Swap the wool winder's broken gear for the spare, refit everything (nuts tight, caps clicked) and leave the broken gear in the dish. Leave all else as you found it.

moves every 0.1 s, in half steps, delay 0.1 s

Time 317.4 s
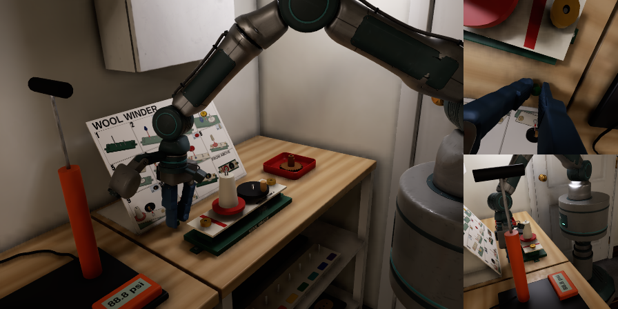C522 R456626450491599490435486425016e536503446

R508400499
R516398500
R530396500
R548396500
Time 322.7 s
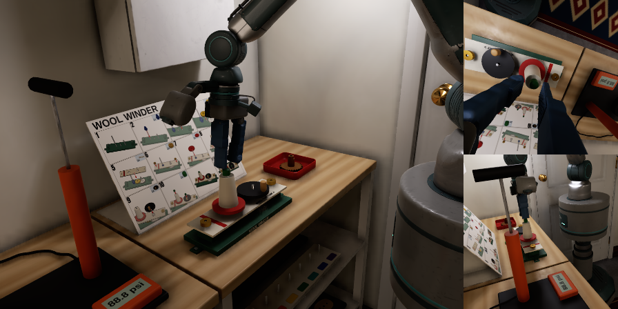C522 R488589449491599490435486425032e571469442

R496510580
R497536588
R497550588
R498560582502502500500
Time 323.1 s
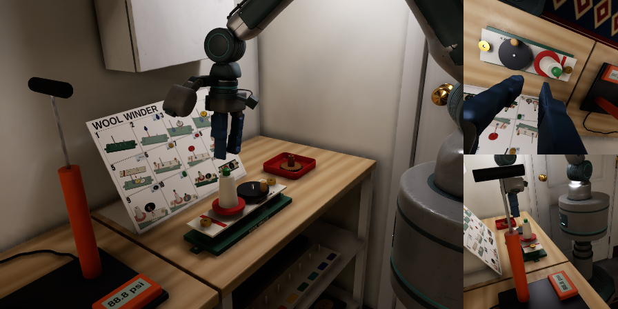C522 R487590464491599489435486425032e568471449

R497568576
R498578564
R500586552
R502584536
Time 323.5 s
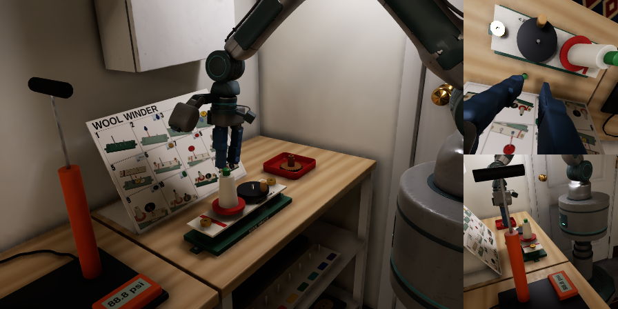C522 R487605479491599489435486426032e561479458

R501574522
R501554508
R502536502
R504518500
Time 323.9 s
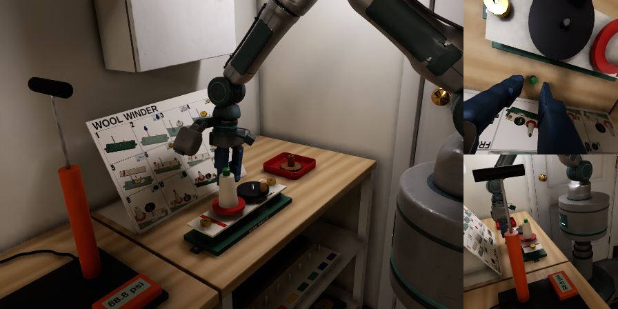C522 R486620485491599489435486425032e554488464

R504506500
hold
hold
hold
R500504498
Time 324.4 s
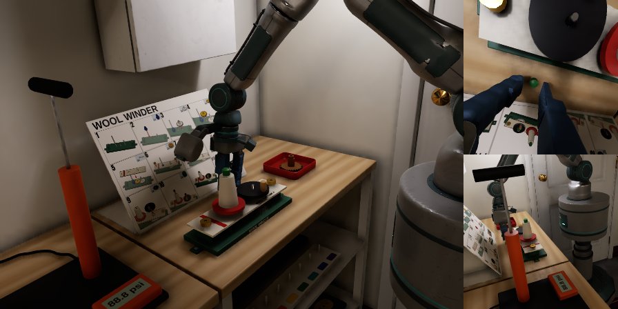C522 R487623485491599490435486426032e552489464

R500514498
R500526498
R502532500
R502528500
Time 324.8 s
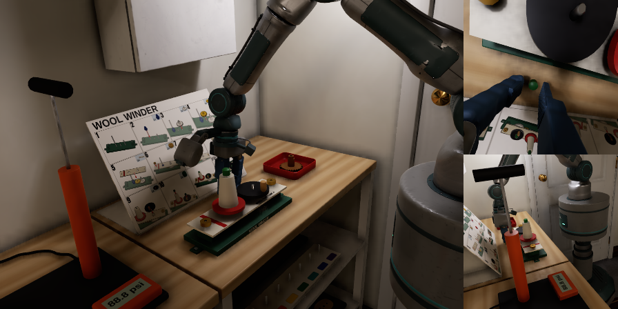C522 R486627484491599490435486426032e551491465

R502518500
R504506502
R506500503
R506498503500502500475
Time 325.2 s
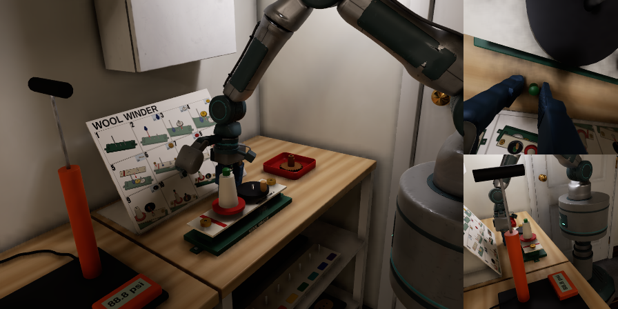C522 R486631485491599490435486426032e549494466

hold
hold
hold
hold
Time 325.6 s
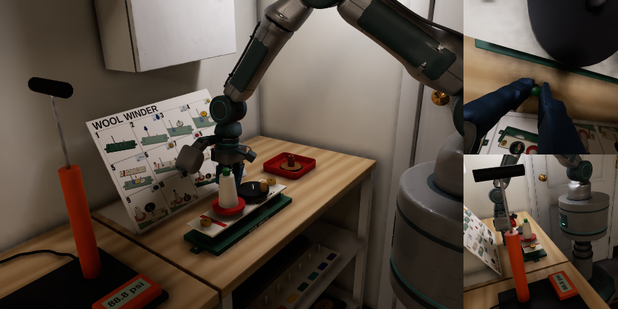C522 R487631485491599490434487426016e549494466

hold
hold
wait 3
R502484500
R504466500
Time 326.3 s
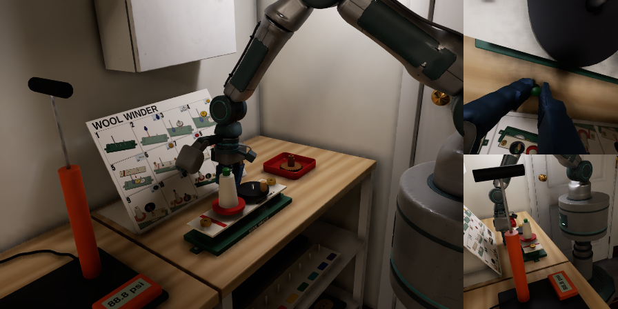C522 R487631485491599490434487426016e549494466

R511438493500498502500
R520420484500494500500
R534412468500492500500
R548416453500490498500
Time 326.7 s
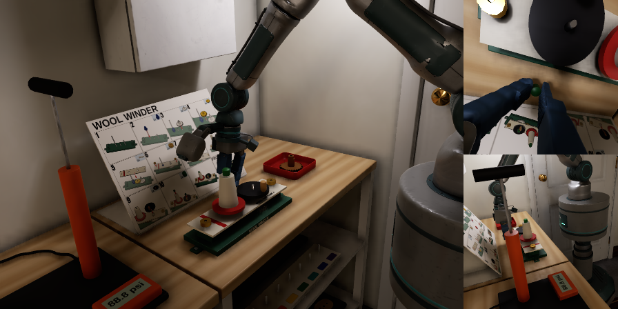C522 R488620484490599490435486425016e555486463

R560428441498490498500
R564444437498492498500
R557474444498494498500
R545498457
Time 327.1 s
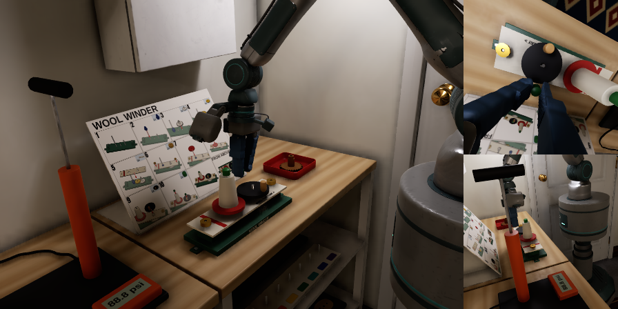C522 R499606473491599490440487421016e567474455

R525518477498498500500
R509524491
R504522498
R502512500
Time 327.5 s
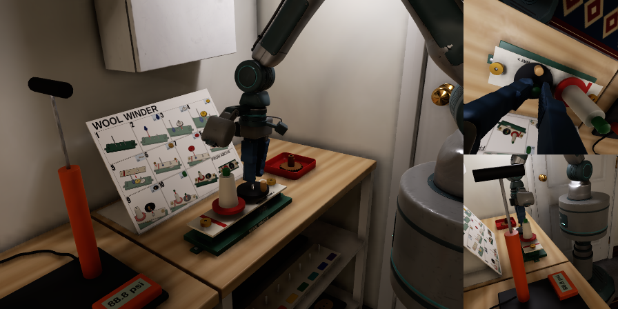C522 R505608467492599489442486420016e569472452

R502504500
hold
hold
hold
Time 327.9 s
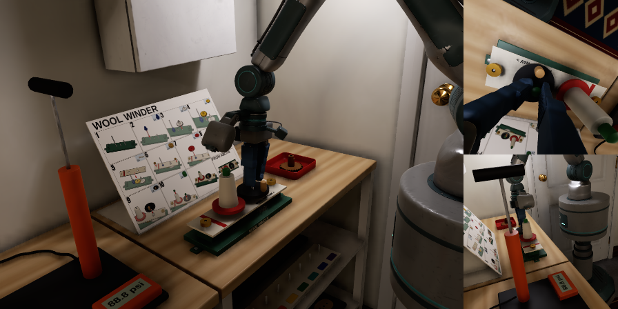C522 R504610467492599489442486420016e567473453

hold
R504500500
R504502500
R504502500
R502502500
R502502500
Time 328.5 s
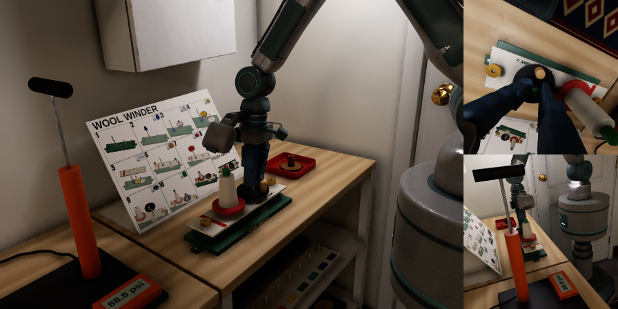C522 R505611467492599489442486420016e567473453

R502502500
R502500500
R502500500
R502502500
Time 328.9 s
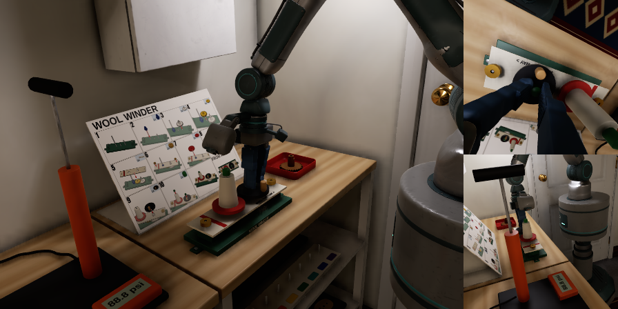C522 R505612467492599489442486420016e566474453

R502504500
R502506500
R502508500
R502510500
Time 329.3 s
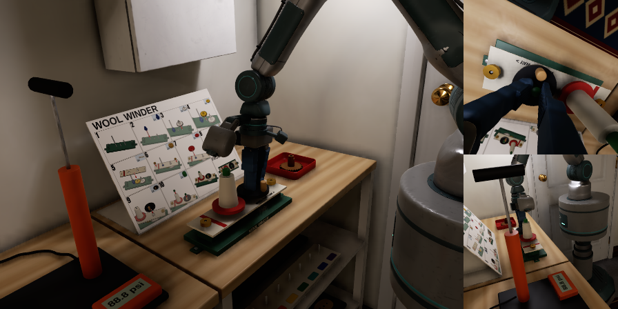C522 R505613467492599489442486420016e566474454

R502510500
hold
R502498500
R500498498
hold
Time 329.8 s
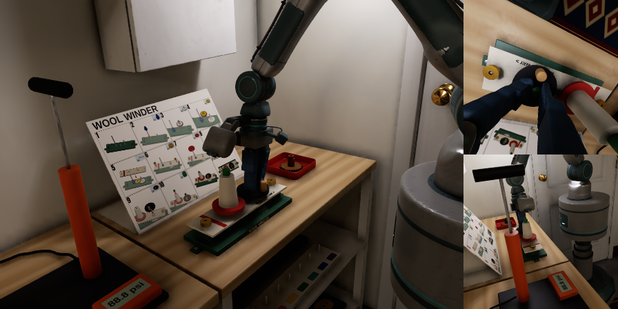C522 R505614467492599489442486420016e565475454

hold
hold
hold
R502498500
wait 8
R502498500500500500516
hold
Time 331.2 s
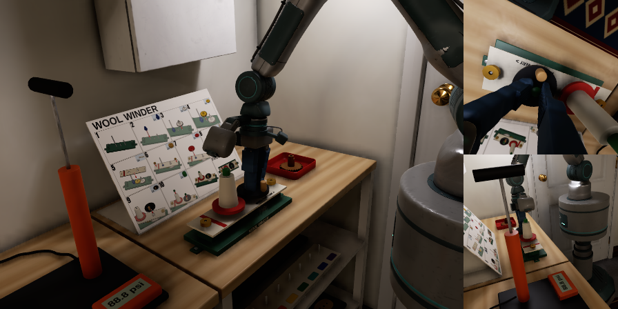C522 R505614467492599489442486420016e565474454

hold
hold
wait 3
R502496498
R500492496
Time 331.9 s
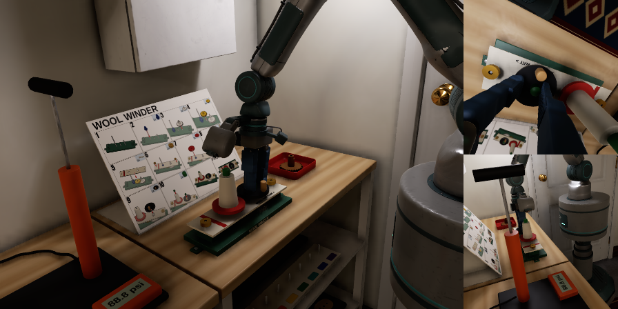C522 R505614467492599489442486420032e565474454

R499488494
R498480496
R500470498
R502454498502500500540
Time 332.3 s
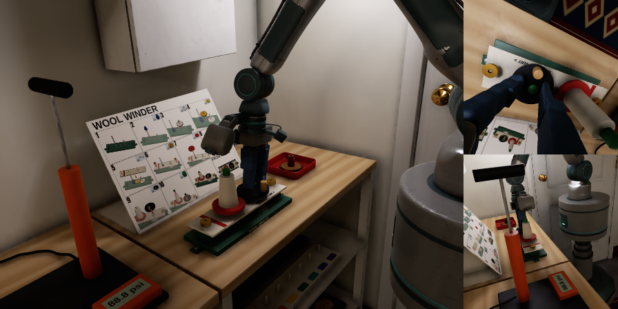C522 R504611466492599489442486420032e566474453

R509430493502500498540
R516410486504504497540
R527402473507506495540
R539406458509506493534
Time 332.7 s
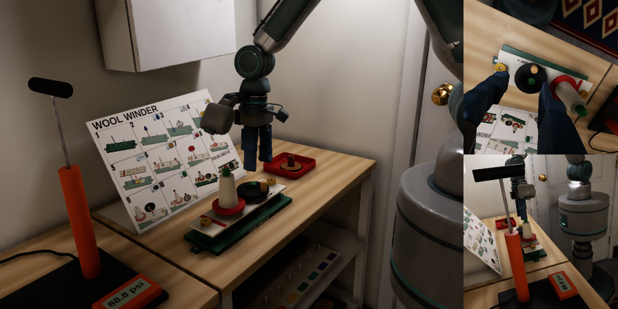C522 R506597464493599491440489421069e575468449

R549414447509506493500
R556424440509508493500
R556438440507506493500
R551454444505504495500
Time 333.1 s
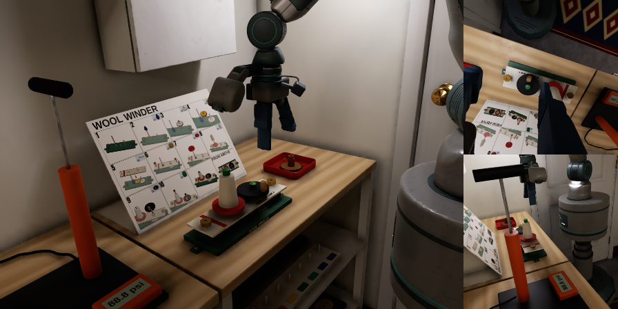C522 R515580453497600499436497423090e591460439

R539470458500502496500
R528482471498502496500
hold
hold
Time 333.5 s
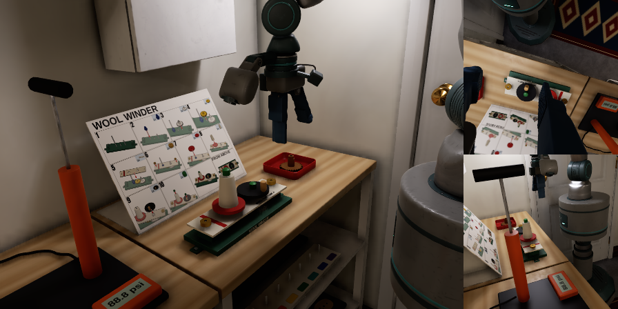C522 R522574445500600500434500424090e601457435

R502498500500500500500
hold
hold
R504498498
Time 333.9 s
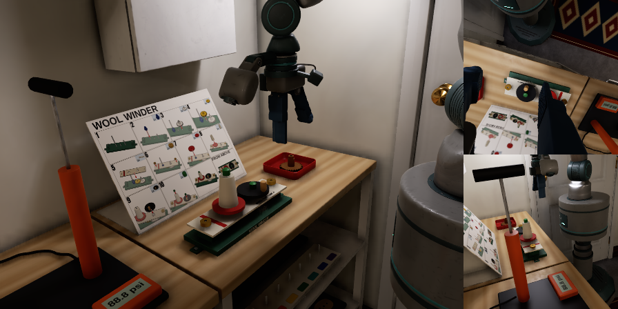C522 R522574445500600500434500424090e601457435

hold
R504498498
hold
hold
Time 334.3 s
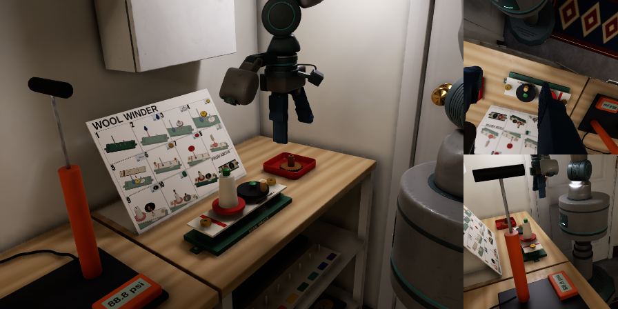C522 R522574445500600500434500424090e601457435

hold
hold
hold
hold
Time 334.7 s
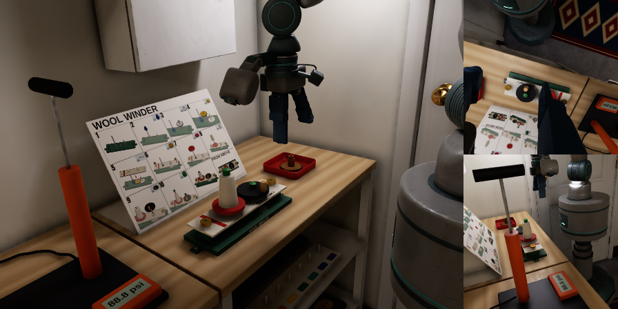C522 R522574445500600500434500424090e601457435

done
